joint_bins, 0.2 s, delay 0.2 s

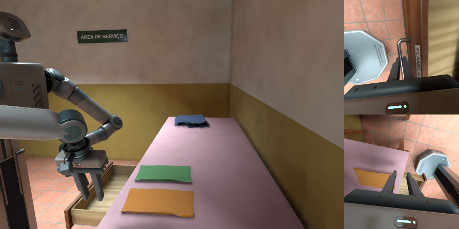R joints 93 61 -106 102 -77 66 -56, 578 -339 982, -1 30 -96, -100 -3 0, 36. L joints 46 24 -114 126 -164 93 24, 313 71 718, 30 0 -95, 95 -1 30, 12. Torso joints 792. Base. Camera 899 -905 1371, -12 97 -22, 99 12 -2

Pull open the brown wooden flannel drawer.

128 128 128 128 128 128 128 72 127 128 127 129 128 129 128 0 128 128 128 128
